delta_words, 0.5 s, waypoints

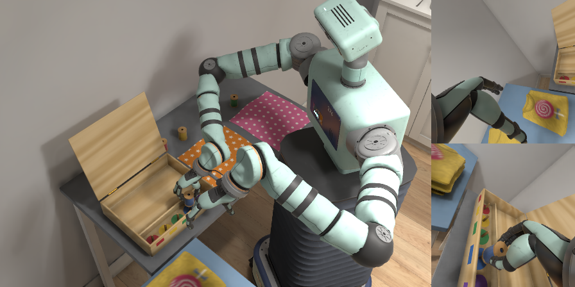R -102 1247 951, 1 100 1, -98 1 -20, 26, tips 13 18 104, 18 57 105, 3 57 105. L -20 922 641, 0 100 0, 96 0 28, 81, tips 13 10 103, 18 -89 104, 3 -90 105. Base. Camera 1332, -1 72 69, 100 1 0

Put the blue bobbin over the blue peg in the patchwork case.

R right 1 down 33 near 1 tipaway 0 close 15t501514497i499490497m500495498 L right 0 tipaway 0
